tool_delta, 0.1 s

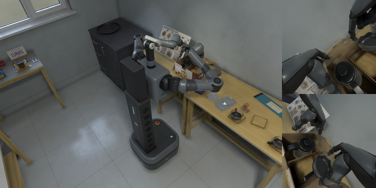R 401 1089 1502, 4 100 -2, 43 0 90, 53, tips 17 0 124, 28 94 126, 6 45 63, -14 42 56. L 309 1103 1651, -1 100 0, -87 0 -49, 70, tips 17 13 122, 29 -104 124, 6 -43 75, -13 -40 66. Base. Camera 2055, -8 69 72, 99 11 0

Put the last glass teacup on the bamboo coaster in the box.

R521513510500500499485t502516501i499486501m500500500r500500500 L500500500500500500501t500500500i500498500m500499499r500500499 B500500500
